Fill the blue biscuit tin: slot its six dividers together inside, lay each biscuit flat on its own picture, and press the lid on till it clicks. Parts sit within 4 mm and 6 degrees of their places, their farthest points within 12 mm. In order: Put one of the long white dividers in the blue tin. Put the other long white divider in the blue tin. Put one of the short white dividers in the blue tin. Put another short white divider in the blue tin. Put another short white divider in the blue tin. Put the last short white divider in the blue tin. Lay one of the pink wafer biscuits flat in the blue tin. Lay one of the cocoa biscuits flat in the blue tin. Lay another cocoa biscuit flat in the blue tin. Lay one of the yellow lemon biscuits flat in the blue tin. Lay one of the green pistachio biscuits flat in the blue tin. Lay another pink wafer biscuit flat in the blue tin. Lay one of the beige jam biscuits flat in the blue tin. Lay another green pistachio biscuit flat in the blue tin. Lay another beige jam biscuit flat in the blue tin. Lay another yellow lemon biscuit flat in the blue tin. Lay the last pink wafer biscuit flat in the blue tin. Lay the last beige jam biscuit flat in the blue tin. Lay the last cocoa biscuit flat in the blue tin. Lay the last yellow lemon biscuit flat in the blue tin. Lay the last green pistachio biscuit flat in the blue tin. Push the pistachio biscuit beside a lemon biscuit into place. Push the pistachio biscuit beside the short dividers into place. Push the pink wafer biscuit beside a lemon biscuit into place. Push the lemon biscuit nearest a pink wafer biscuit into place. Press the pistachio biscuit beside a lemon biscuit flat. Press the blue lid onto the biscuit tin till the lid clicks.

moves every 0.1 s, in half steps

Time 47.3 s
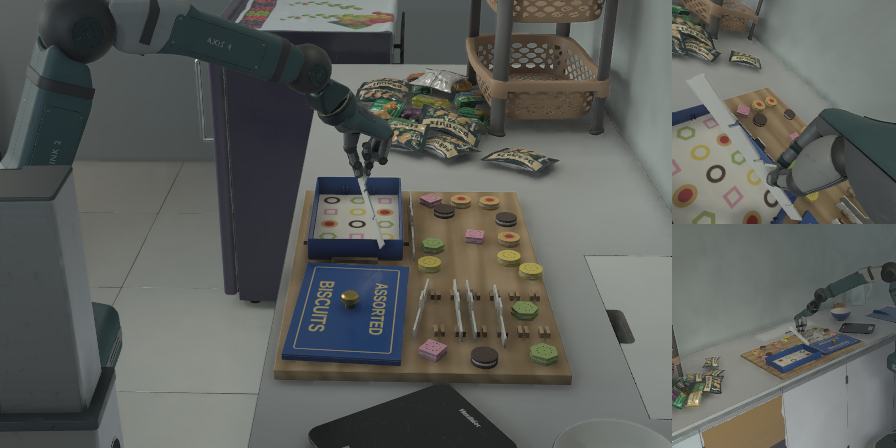C526 R508658622492598520597503525000t515539625i517552626m506545564e414578557

R490542542513510505500
R494546539513510505500
R495548536513510505500
R500552531512510504500
R500554527512510504500
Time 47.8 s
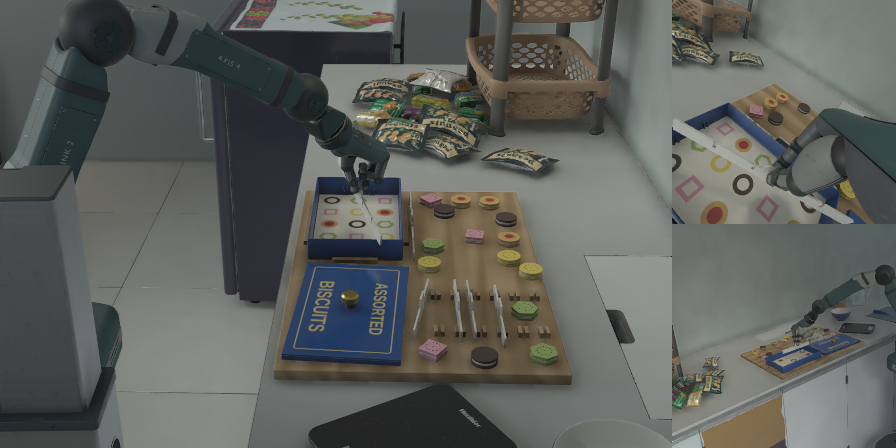C526 R507669631491595530598504517000t515538625i517552626m506545564e418581562

R503550521510510503500
R503540517508508502500
R502524510
R501506503503502499500
R500482500
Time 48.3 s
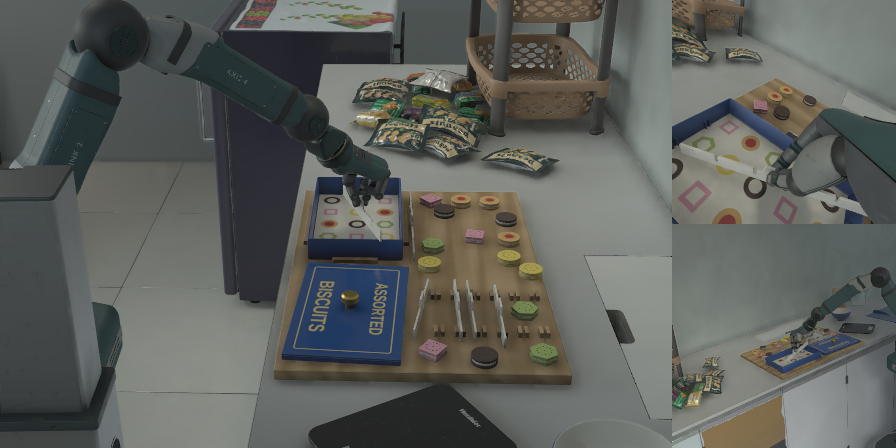C526 R508677635491593537599505512000t515538625i517552626m506545564e422583565

R499462497
R500450487500502500500
R505452469500506500500
R508470439502512501500
R512492414502518501500
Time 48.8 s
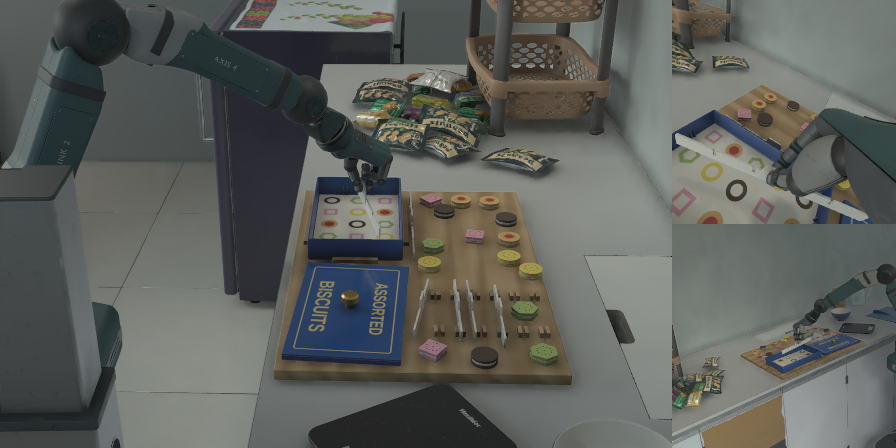C526 R509667626493592538600505506000t515538625i517552626m506545564e417580560

R514504402502520501500
R515506400502522501500
R516506403502520501500
R514506411500520500500
R511504429500514500500
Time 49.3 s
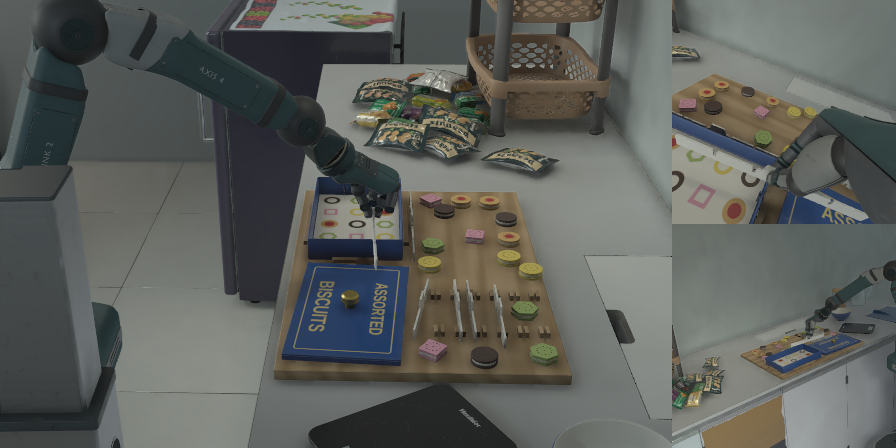C526 R513668603500591540599505488000t515538625i517552626m506545564e413577553

R507502450500510500500
R505500473
R504500488500502500500
hold
hold
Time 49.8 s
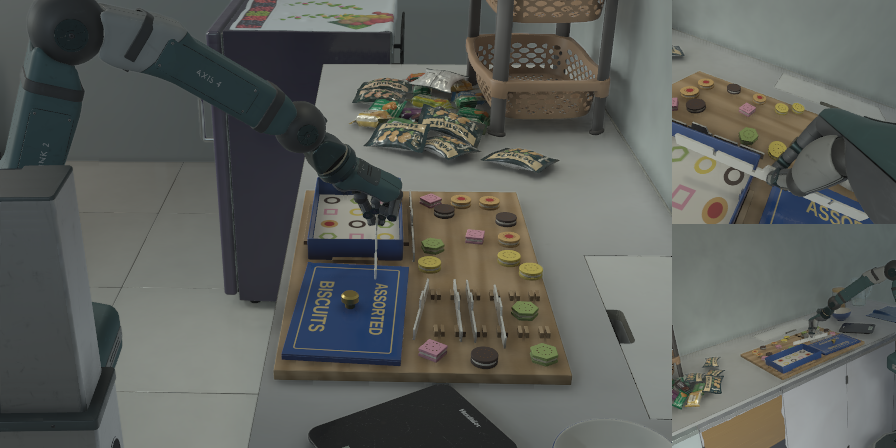C526 R514669598502592540599505484000t515539625i517552626m506545564e412577551

B501500500
B508500500
B520500500
B535500500
B548500500
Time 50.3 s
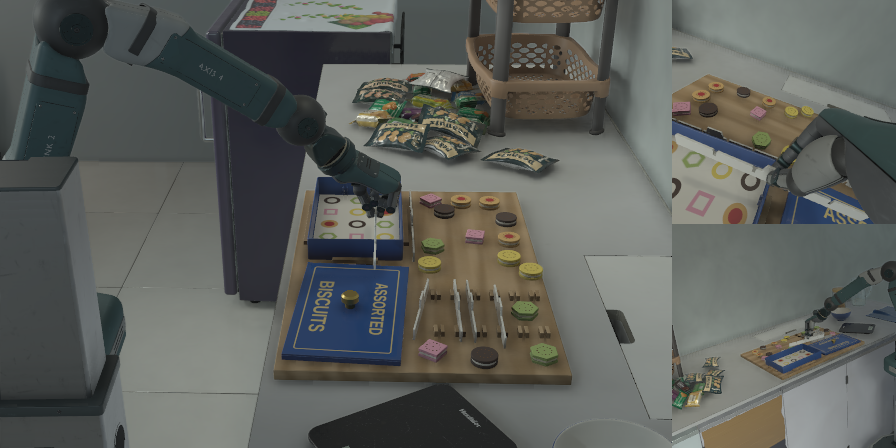C526 R514668608502591540599505485000t515539625i517552626m506545564e412577558

B557500500
B562500500
B563500500
B560500500
B552500500
